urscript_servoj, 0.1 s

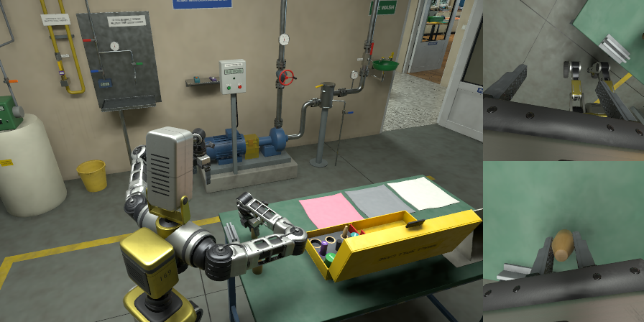R joints 81 26 -85 109 -112 94 93, 435 -66 39, 25 -6 -97, -21 -98 0, 30. L joints 114 51 -83 104 -68 110 47, 390 221 252, 0 0 -100, -21 -98 0, 110. Torso joints 365. Base. Camera -441 -740 1037, 66 57 -49, 64 -77 -2
servoj([1.4148, 0.4595, -1.4915, 1.8975, -1.9595, 1.6439, 1.6251]) # right
rq_move(186) # right
servoj([1.9946, 0.8849, -1.4565, 1.8209, -1.1794, 1.9198, 0.8128]) # left
rq_move(0) # left
set_torso([0.365])
set_base([0.000, 0.000, 0.0000])

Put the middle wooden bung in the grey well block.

servoj([1.4366, 0.4676, -1.4714, 1.8973, -1.9323, 1.6610, 1.6110]) # right
rq_move(255) # right
set_base([0.000, 0.000, 0.0002])
